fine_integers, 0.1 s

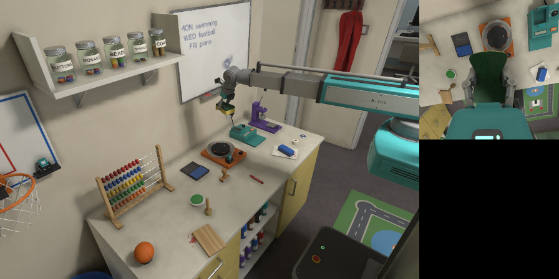R 835 131 389, 33 -6 -94, -17 -98 0, 40. Camera 60 1060 955, 58 -61 -54, -74 -67 -4
83474,13078,38916,30539,-2672,5258,3970

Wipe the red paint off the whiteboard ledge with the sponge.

87800,10742,38887,30591,-1991,5368,3770
